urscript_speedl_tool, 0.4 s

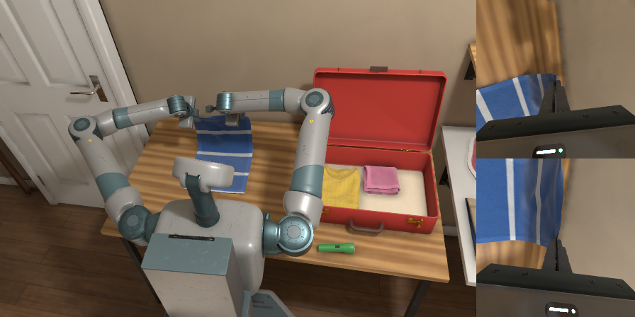R -113 1108 1317, 13 78 61, 16 -63 76, 3. L -305 1127 1351, 13 78 62, 16 -63 76, 4. Base. Camera 2050, -8 72 69, 99 11 0

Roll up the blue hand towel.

speedl(in_tool([-0.001, 0.013, 0.166, -0.08, 0.00, 0.01]), a=5) # right
rq_move(245) # right
speedl(in_tool([0.000, 0.013, 0.167, -0.08, -0.01, 0.00]), a=5) # left
rq_move(244) # left
set_base([0.000, 0.000, 0.000])
